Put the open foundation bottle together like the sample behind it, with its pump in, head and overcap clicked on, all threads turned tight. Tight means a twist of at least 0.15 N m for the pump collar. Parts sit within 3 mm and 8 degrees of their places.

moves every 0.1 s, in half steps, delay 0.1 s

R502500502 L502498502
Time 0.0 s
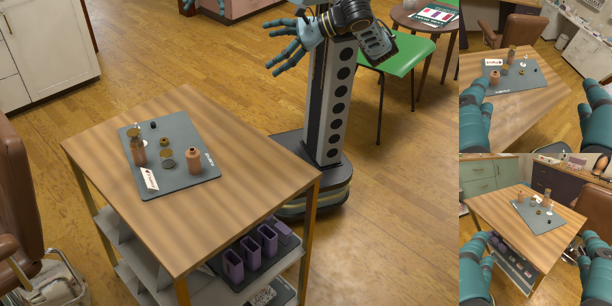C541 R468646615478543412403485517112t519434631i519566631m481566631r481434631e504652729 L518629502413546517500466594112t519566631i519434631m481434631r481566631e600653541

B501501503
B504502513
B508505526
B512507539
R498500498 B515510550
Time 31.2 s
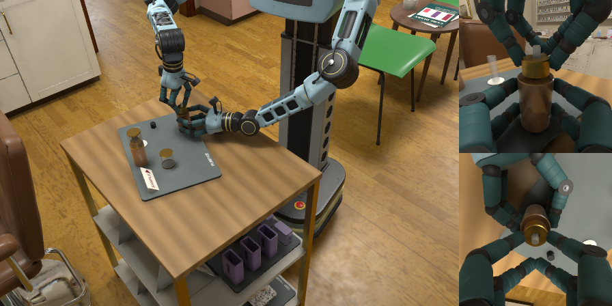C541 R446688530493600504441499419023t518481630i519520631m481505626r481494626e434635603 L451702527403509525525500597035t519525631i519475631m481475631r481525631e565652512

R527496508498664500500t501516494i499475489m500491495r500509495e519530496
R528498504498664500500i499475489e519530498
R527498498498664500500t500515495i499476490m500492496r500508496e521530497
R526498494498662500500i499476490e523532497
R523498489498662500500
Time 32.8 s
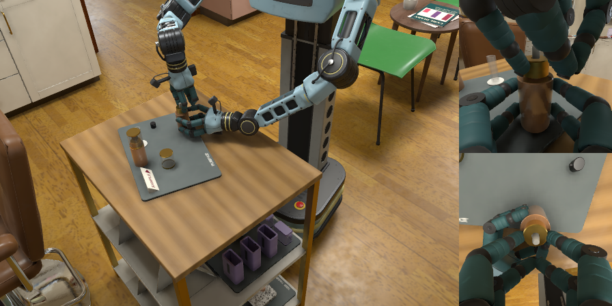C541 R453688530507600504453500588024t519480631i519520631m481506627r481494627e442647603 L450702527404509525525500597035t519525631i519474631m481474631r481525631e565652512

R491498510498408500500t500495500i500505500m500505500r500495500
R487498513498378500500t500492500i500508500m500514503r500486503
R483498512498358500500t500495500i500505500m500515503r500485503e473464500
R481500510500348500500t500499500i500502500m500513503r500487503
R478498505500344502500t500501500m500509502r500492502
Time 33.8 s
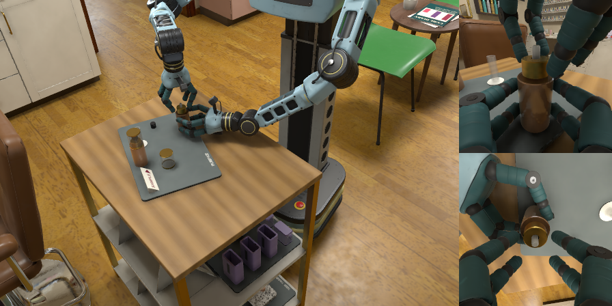C541 R447688531496600507414500450038t519473631i519527631m481526631r481474631e435638603 L450702527404509525525500597035t519525631i519474631m481474631r481525631e565652512

R490500481500342500500e484468496
R494498480500342500500
R499498477500342500500
R505498479498342502500
R509500479498342502500
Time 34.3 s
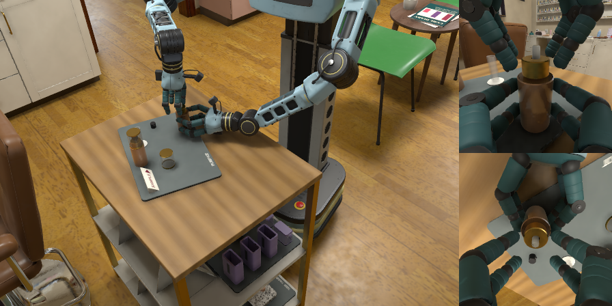C541 R445688527492600500500500400038t519473631i519527631m481527631r481474631e433632602 L450702527404509525525500597035t519525631i519474631m481474631r481525631e565652512

R512498482498342502500
R518498486500342500500
R521498488500342500500
R523498491500342500500e495482495
R524498495498342502500e495482495
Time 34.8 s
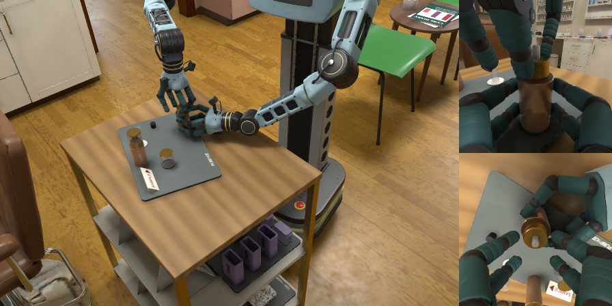C541 R447688524496600493586499450038t519473631i519527631m481527631r481474631e432630602 L450702527404509525525500597035t519525631i519474631m481474631r481525631e565652512

R524498501498342502500e495482497
R525498506498342500500
R522500511500342500500
R519498515500342500500
R516500518500342500500
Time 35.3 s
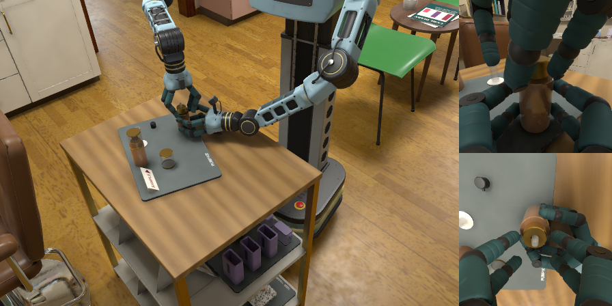C541 R452688524505600492587500549038t519473631i519527631m481527631r481474631e431627602 L450702527404509525525500597035t519525631i519474631m481474631r481525631e565652512

R514498520498350500500
R509498516498388500500
hold
R503498505500470500500
R503500503
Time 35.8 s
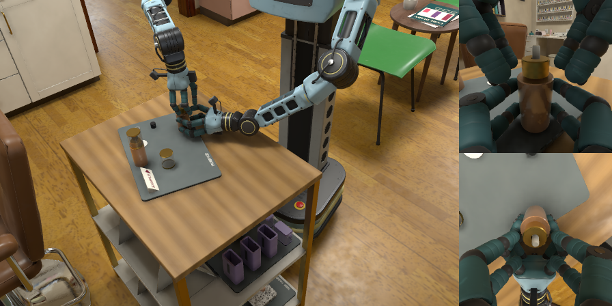C541 R454688527509600498519500598038t519473631i519527631m481527631r481474631e430625602 L450702527404509525525500597035t519525631i519474631m481474631r481525631e565652512

hold
Lt500479493m500532487
Rt500506500i500494500m500495500r500505500
R502498500500502502500t500512500i500488500m500488500r500511500
Rt500512500i500488500r500511500
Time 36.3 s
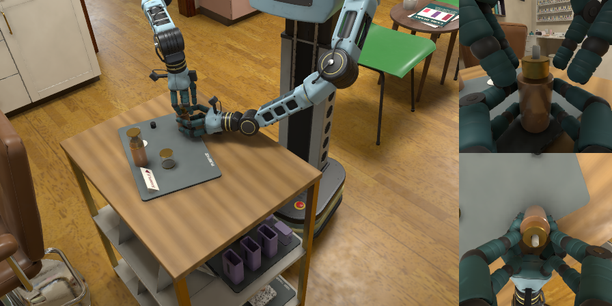C541 R454688527509600499514500599032t519476631i519524631m481525631r481476631e430625601 L450702527404509525525500597035t519525631i519474631m481474631r481525631e565652512

Rt500502499i500497499m500497499r500503499
R502500502500504502500t500510495i500483493m500487494r500514494
R500500498500526500500t500520490i500469484m500475486r500525486
R499498494500554500500t500525488i500464479m500470482r500530482e500498498
R496498489500592500500i500465480m500480488r500519488
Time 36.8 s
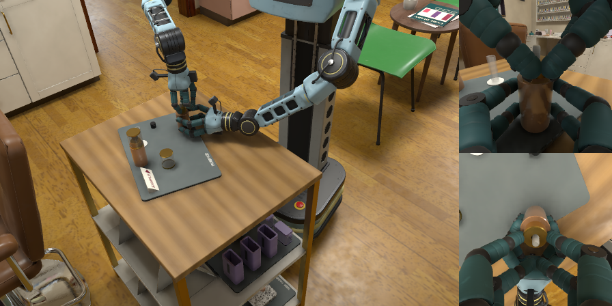C541 R454689527508600498520500598023t519480630i519519631m481506625r481495625e430625601 L450702527404509525525500597035t519525631i519474631m481474631r481525631e565652512

R493498486500622500500t500526488i500462478m500479488r500520488
R489498485500644500500
R485498486500654500500
R482498490500658500500
R481498496500660500500e502508500
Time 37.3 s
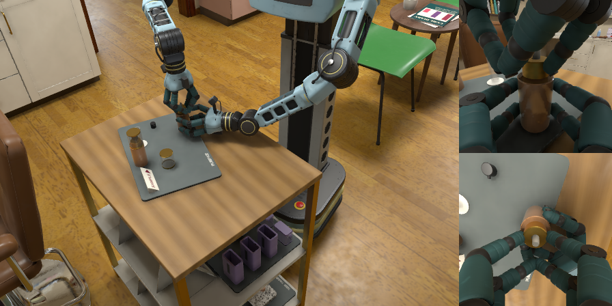C541 R452689524505600493586500551022t519481630i519519631m481505626r481495626e431627602 L450702527404509525525500597035t519525631i519474631m481474631r481525631e565652512

R480498499500660500500
R479498503500660500500
R479498510500660500500
R482498514500660500500
R486498517500660502500
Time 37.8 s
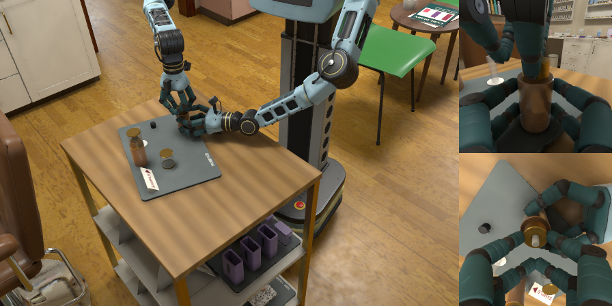C541 R447689524497600492587499451022t519481630i519519631m481505626r481495626e431629602 L450702527404509525525500597035t519525631i519474631m481474631r481525631e565652512

R489498520500660500500
R495498523500660500500
R499498524500662500500e509518498
R504498526500660500500e511518498
R509498525500660500500e511518496
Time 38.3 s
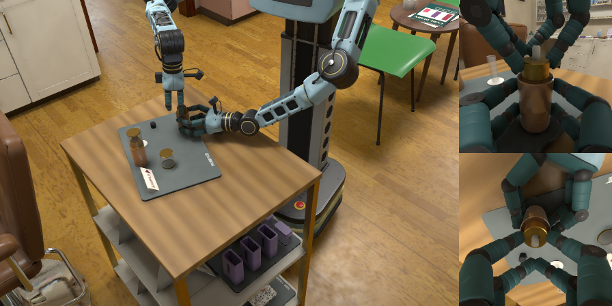C541 R445689527492600499500499400022t519481630i519519631m481505626r481495626e433633603 L450702527404509525525500597035t519525631i519474631m481474631r481525631e565652512

R513498524500660500500
R516498520500660500500
R521498517500660498500
R522498511500656498500
R521498509500630500500
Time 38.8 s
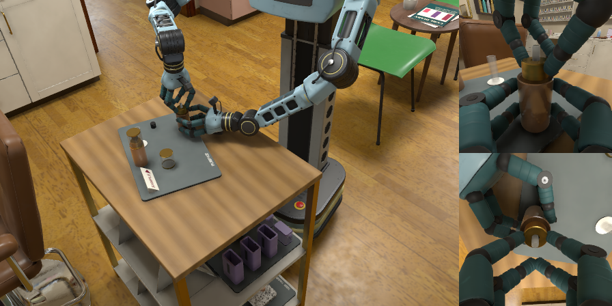C541 R447689531496600506413500450022t519481630i519519631m481505626r481495626e435637603 L450702527404509525525500597035t519525631i519474631m481474631r481525631e565652512

R518498504500600500500
R514498503500576500500e507510497
R512498501500564500500
R510498500500558500500
R510498500500554500500
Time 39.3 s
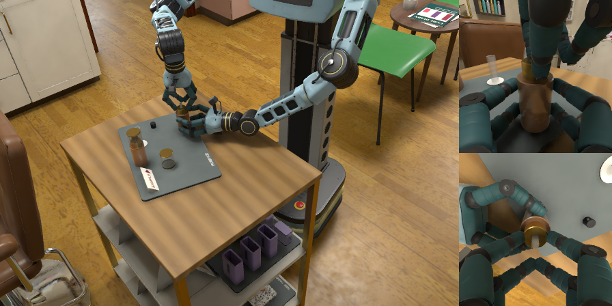C541 R450689532501600508401500511022t518481630i519519631m481505626r481495626e438641603 L450702527404509525525500597035t519525631i519474631m481474631r481525631e565652512

R502498500500500500500 L502498500500500500500
hold
hold
hold
hold
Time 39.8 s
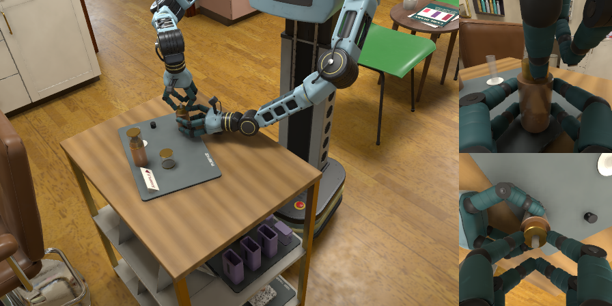C541 R450689532501600508401500516022t518481630i519519631m481505626r481495626e438642603 L450702527404509525526500597035t519525631i519474631m481474631r481525631e565652511

R502498502500502500500
R502498500500512500500
R504498501500524500500
R504498499500532500500
R506498499500538500500
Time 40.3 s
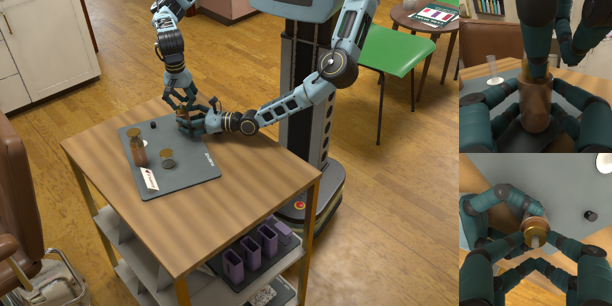C541 R450689532502600508402500521022t518481630i519519631m481505626r481495626e438642603 L450702527404509525525500597035t519525631i519474631m481474631r481525631e565652511

R506498499500540500500
R502498502500496500500 L502498500500500500500
hold
hold
hold
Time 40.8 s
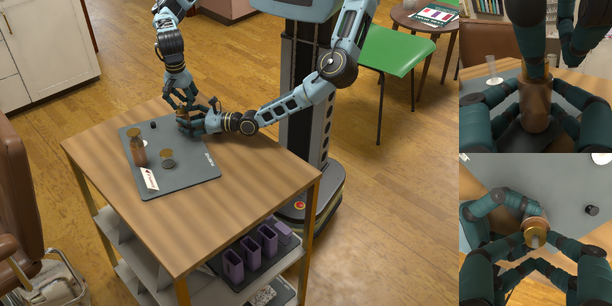C541 R450689532503600508404500528022t518481630i519519631m481505626r481495626e439643603 L450702527404509526526500596035t519525631i519474631m481474631r481525631e565651511

hold
R504498499500516500500
R506498499500530500500i499462477r500521487
R506498499500530500500
L502498500500498500500
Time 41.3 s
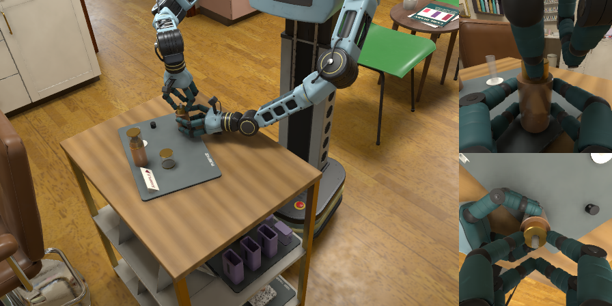C541 R451689532503600508406501534022t518481630i519519631m481505626r481495626e439643603 L450702527404509526526500597035t519525631i519474631m481474631r481525631e565651511

R502498500500498500500
L502498500500498500500
Ri499462477
Ri499462477
Ri499462477
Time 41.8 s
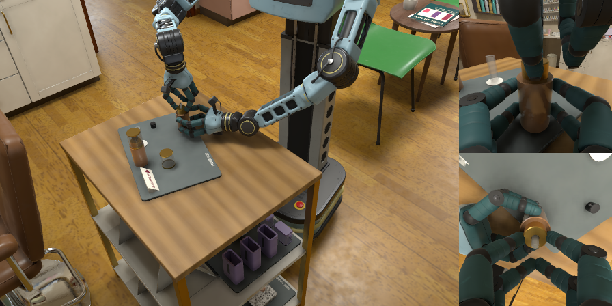C541 R451689532504600508406501534022t518481630i519519631m481505626r481495626e439643603 L450702527404509526526500596035t519525631i519474631m481474631r481525631e565651511

Rt501522491i499466482m500482489r500518489
Rt500510497i499485494m500492496r500508496
Rt500499500i500501500m500501500r500499500
R502498502500504500500t500497500i500503500m500503500r500497500
Rt500496500i500504500m500504500r500496500
R502484500t500496500i500503500m500504500r500496500
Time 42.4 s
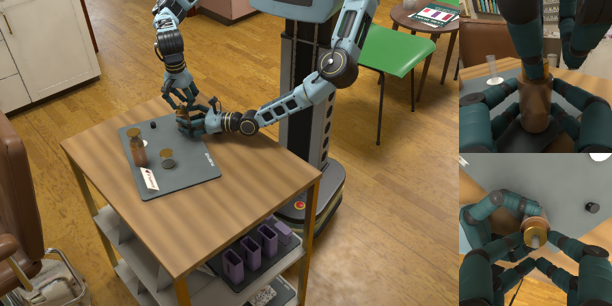C541 R451689532504600508406501535028t518478631i519522631m481508626r481492626e439643603 L450702527404509526526500597035t519525631i519474631m481474631r481525631e565651511

R500466498500500500500e490482491
R481450492500484500500t501500500m500510503r500490503e479460485
R455442483500464502500t501500500m500511503r500489503e476448480
R419458475500440502500m500511503r500489503e479446477
R388480470500424500500m500508502r500492502e483448474
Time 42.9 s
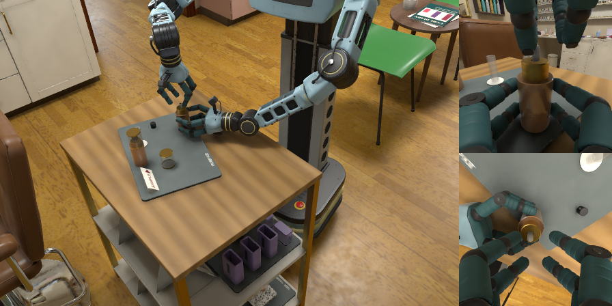C541 R447682530503600508403500526033t518475631i519525631m481518629r481482629e437639601 L450702527404509525526500597035t519525631i519474631m481474631r481525631e565652511

R378520486500412500500r500495502 L502498502500502500500
R383558510500404500500m500503501
R406586536498406502500
R428600553498414502500
R450592556498430502500
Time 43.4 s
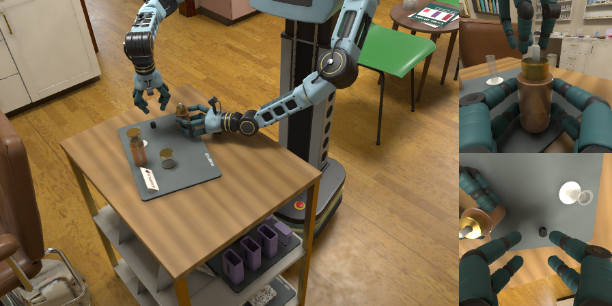C541 R426689530499600509405501469033t519475631i519525631m481524631r481476631e434633601 L450702527404509526526500596035t519525631i519474631m481474631r481525631e565651511

R468574548498448502500
R482548533500466502500
R492526519500482502500
R498510508
hold
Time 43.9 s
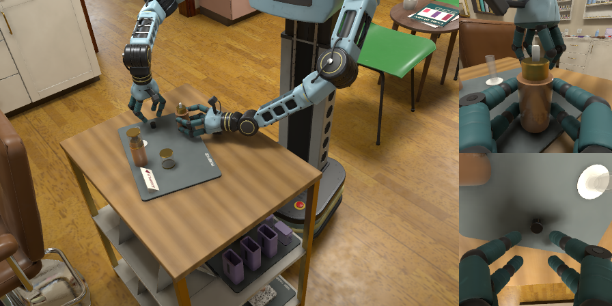C541 R420701537496600507418500443033t519475631i519525631m481525631r481475631e432636608 L450702527404509526526500596035t519525631i519474631m481474631r481525631e565651511

hold
hold
R503512497t500504500i500495500m500496500r500505500
R503524495
R503534495t500504500m500496500r500505500
R503532497t500504500i500495500m500496500r500505500
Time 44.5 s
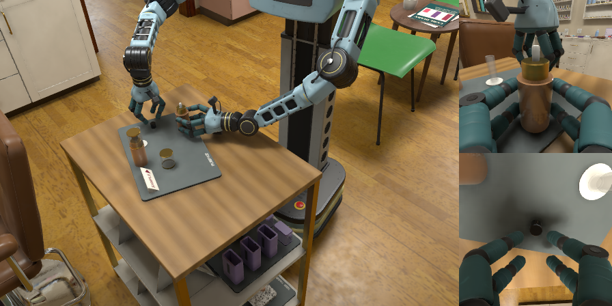C541 R420704536495600507418500443026t518479631i519521631m481522631r481479631e433637608 L450702527404509526526500596035t519525631i519474631m481474631r481525631e565651511

R502524498t500504500m500496500r500505500
Rt500504500i500496500m500496500r500505500
Rt500504500i500496500m500496500r500505500
Rt500504500i500496500m500496500r500505500
Rt500499500i500501500m500496500r500505500
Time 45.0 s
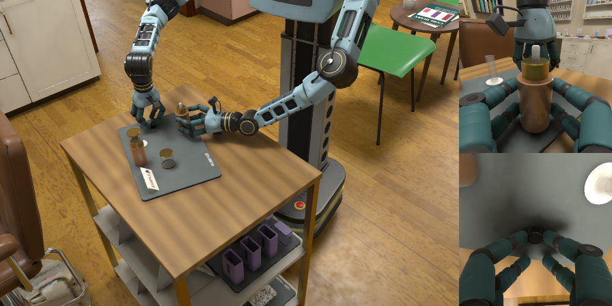C541 R420707536495600507418500443016t518484631i519516631m481516631r481486631e434638607 L450702527404509526526500596035t519525631i519474631m481474631r481525631e565651511

Ri500501500m500496500r500505500
Rm500496500r500505500
Rm500496500r500505500
Rm500496500r500505500
Rm500496500
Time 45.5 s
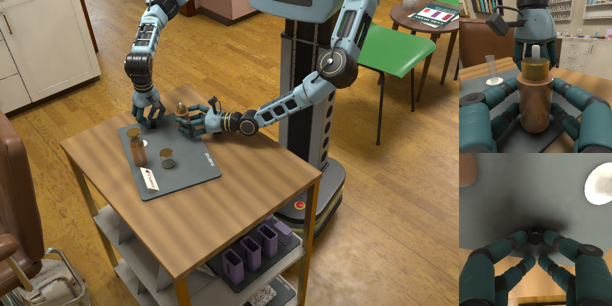C541 R420708536495600507418500443018t518483631i519517631m481510631r481493631e434638607 L450702527404509526526500596035t519525631i519474631m481474631r481525631e565651511

Rt500499500m500496500
Rm500495500
Rt500504499i500492497m500493497r500508496
Rt500515494i500477489m500479487r500523486
Rt500501501i500499501m500497500r500501500
Rt500508497i500487495m500484492r500516492
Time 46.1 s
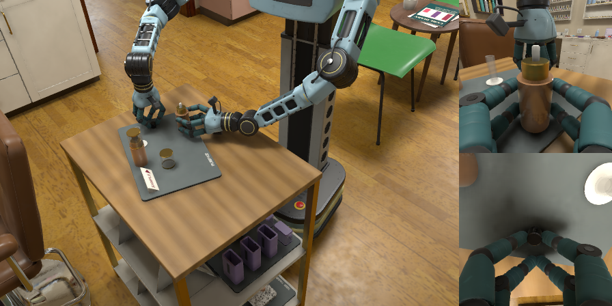C541 R420707536495600507418500443013t518484630i519513630m481507631r481496631e434638607 L450702527404509526526500596035t519525631i519474631m481474631r481525631e565651511

R503494503t500518491i500472485m500471481r500529480
R503476503t500525485i500463474m500462469r500538468
R504450501t500524487m500463470r500537469
R509412498i500463474r500537469
R524384493500500498500
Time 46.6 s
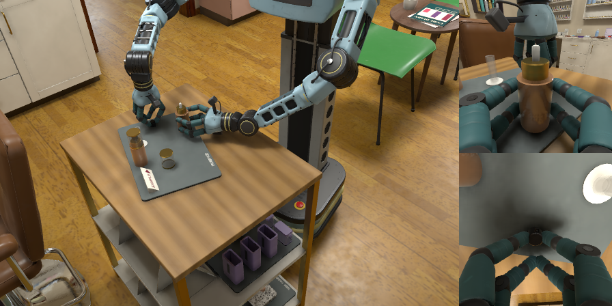C541 R420705536495600507418500443011t518487629i519514631m481506631r481496631e434637608 L450702527404509526526500596035t519525631i519474631m481474631r481525631e565651511

R561380483501500496500
R600390476501500494500
R629402474
R636416480503500497500
R612448487
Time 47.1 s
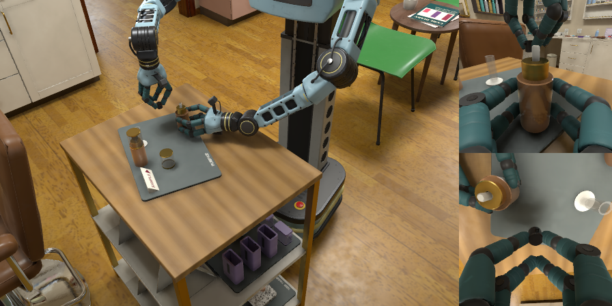C541 R432685533497600506418501443010t519487629i519513631m481506631r481496631e432633606 L450702527404509526526500596035t519525631i519474631m481474631r481525631e565651511

R577480495
R541500499502500498500
R520506501
hold
hold
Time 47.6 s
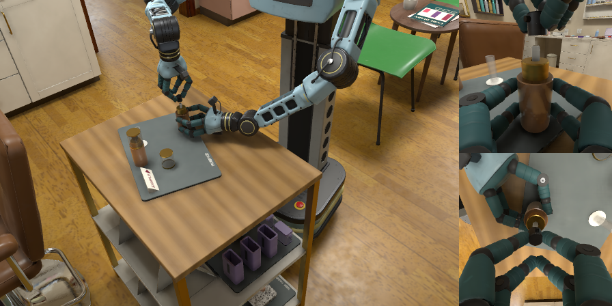C541 R446679531498600508418503443010t518487629i519513631m481506631r481496631e434635602 L450702527404509526526500596035t519525631i519474631m481474631r481525631e565651511

Rt500522489i500462473
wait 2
R502500500497500503500
R502500500494500507500
R502502500492500508500
R502502500492500508500
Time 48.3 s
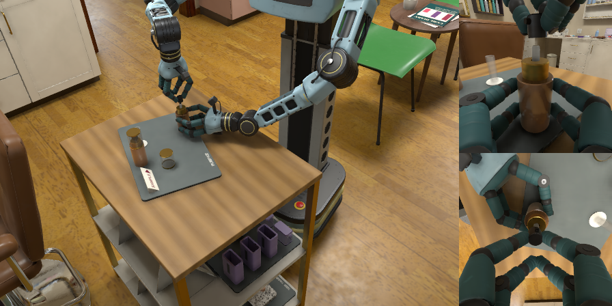C541 R447680531497600507418501442011t519486629i519513631m481506631r481496631e434635602 L450702527404509526526500596035t519525631i519474631m481474631r481525631e565651511

R502506500494500507500
R502510500
R502514500
R502514500
R502514502
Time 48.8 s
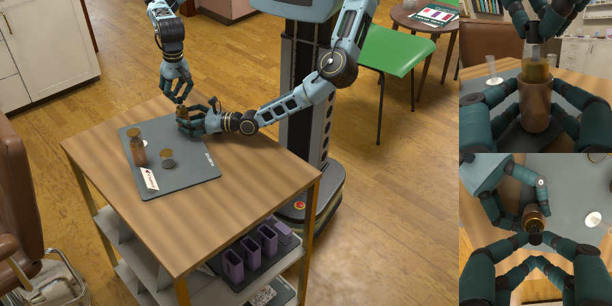C541 R446681531493600503418496443011t518486629i519513631m481506631r481496631e434635603 L450702527404509526526500596035t519525631i519474631m481474631r481525631e565651511

R502514502
R502516502
R502496500
hold
hold
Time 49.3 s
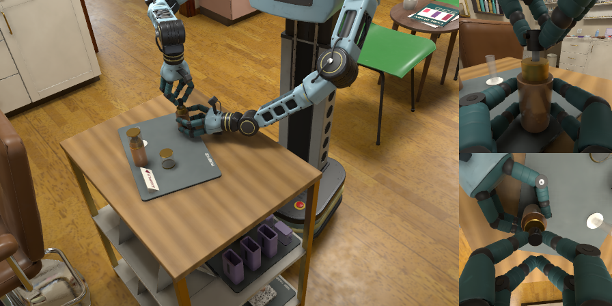C541 R447683531493600503418496442010t518486629i519513630m481506631r481496631e434636604 L450702527404509526526500596035t519525631i519474631m481474631r481525631e565651511

R502496500
hold
hold
R502504502
R502512502
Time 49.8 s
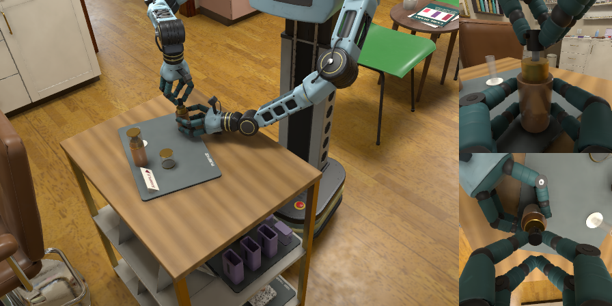C541 R446682531493600503418496442011t518486629i519513630m481506631r481496631e434636604 L450702527404509526526500596035t519525631i519474631m481474631r481525631e565651511

R502520502
R502524502
Li501534484m501533486r501469487
hold
R502508500
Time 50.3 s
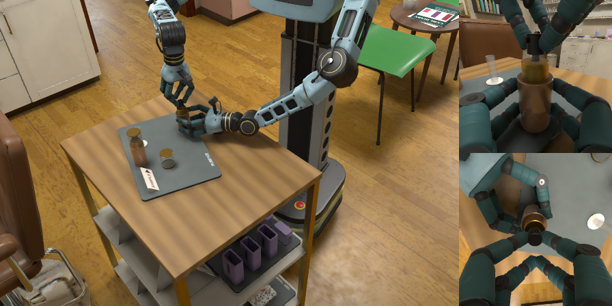C541 R447684531493600503418496442010t518486629i519513630m481506631r481496631e434637604 L450702527404509526526500596035t519525631i519474631m481474631r481525631e564651511

R502500502
R500496502
R500492502
hold
hold
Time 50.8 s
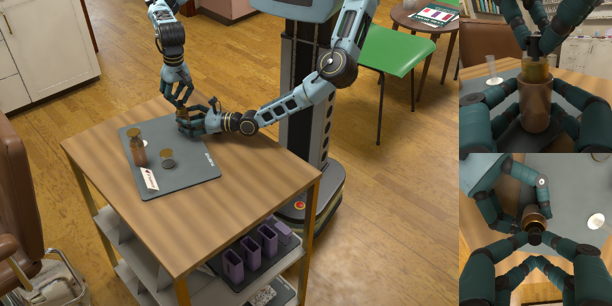C541 R446684531493600503418496442010t518486629i519513630m481506631r481496631e434637604 L450702527404509526526500596035t519525631i519474631m481474631r481525631e565651511

R504494501
hold
hold
hold
Rt500517493i500470481m500470480r500530479
Rt500506498i500489495m500489495r500511494
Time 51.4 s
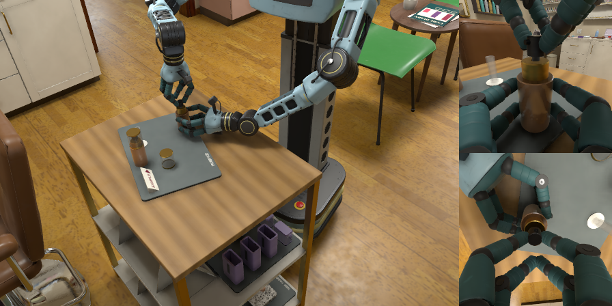C541 R446684531493600503418496442011t518486629i519513630m481506631r481496631e434636604 L450702527404509526526500596035t519525631i519474631m481474631r481525631e565651511

Rt500499500i500501500m500501500r500499500
Rt500497500i500503500m500503500r500497500
Rt500496500i500505500m500505500r500496500
R502496500500502500500t500482501i500517500m500522500r500476500
R502480498498504500500t500475501i500524500m500530500r500468500
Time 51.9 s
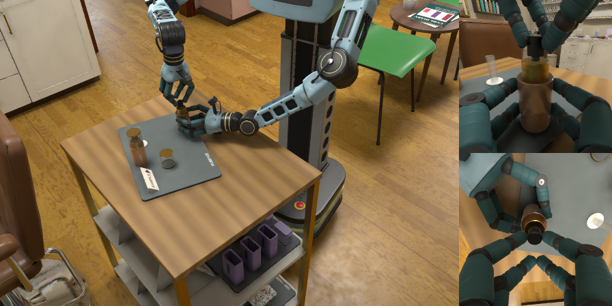C541 R446683531493600503418496442018t518482630i519516630m481509631r481493631e434636604 L450702527404509526526500596035t519525631i519474631m481474631r481525631e565651511

R503460488494508501500t500483501i500519501 L502498500
R498446454480530499500
R491442414464556498500i500504500
R485452376449580497500
R484468357439592496500
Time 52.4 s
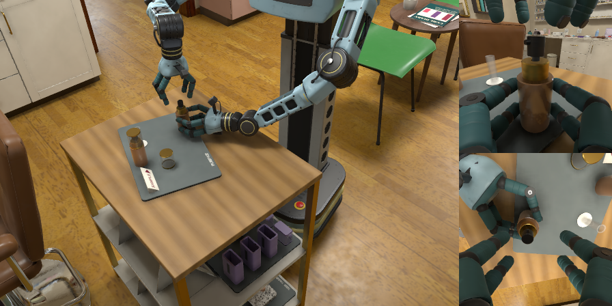C541 R446677526493600496412492453061t518461631i519538631m481538631r481462631e435635601 L450702527404509526526500596035t519525631i519474631m481474631r481525631e565651511

R484506355435600497500
R484546363433602499500e547540464
R487582380433600499500e556554472
R491600397434592499500e561558477
R496594421445576500500
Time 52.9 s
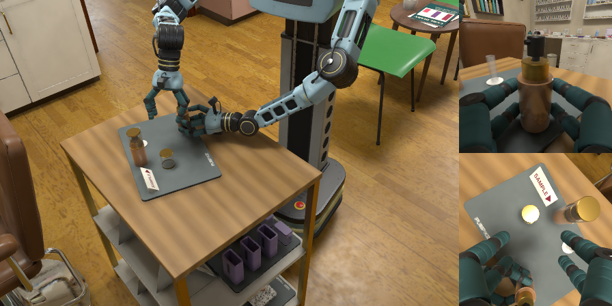C541 R442679498482592466403489520062t518461631i519539631m481539631r481461631e442640592 L450702527404509526526500596035t519525631i519474631m481474631r481525631e565651511

R499576442457558500500
R502550466471536500500
hold
hold
hold
